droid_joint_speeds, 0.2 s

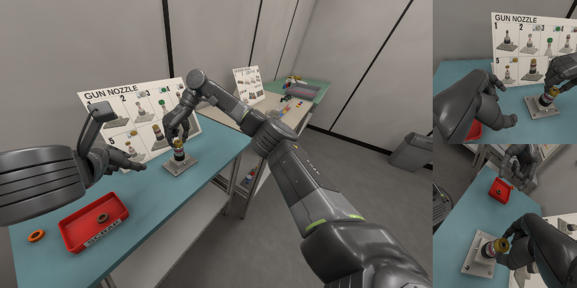R joints 100 28 -69 54 115 -96 -70, 590 -158 114, 0 1 -100, -21 98 1, 16, tips 15 24 125, 15 69 126, 7 43 74, -10 40 66, -21 39 60. L joints 107 30 -81 124 50 -86 135, 497 -11 157, 30 -60 -74, -89 -45 0, 35, tips 15 -12 124, 15 -81 126, 7 -43 74, -10 -40 66, -22 -40 59. Torso joints 190. Base. Camera 152 -45 438, 68 -44 -59, -49 -87 8

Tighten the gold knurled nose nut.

[0.04, 0.27, -0.13, 0.47, -0.02, 0.46, 0.69, 1.00, 0.000, 0.045, -0.014, 0.001, -0.044, -0.010, 0.000, -0.001, -0.016, 0.000, -0.001, -0.011, -0.001, 0.001, -0.015, 0.01, 0.00, 0.01, 0.00, 0.01, -0.01, 0.00, 0.63, 0.000, 0.000, 0.000, 0.000, 0.000, 0.000, 0.000, 0.000, 0.000, 0.000, 0.000, 0.000, 0.000, 0.000, 0.000, -0.004, 0.000, 0.000, 0.00]
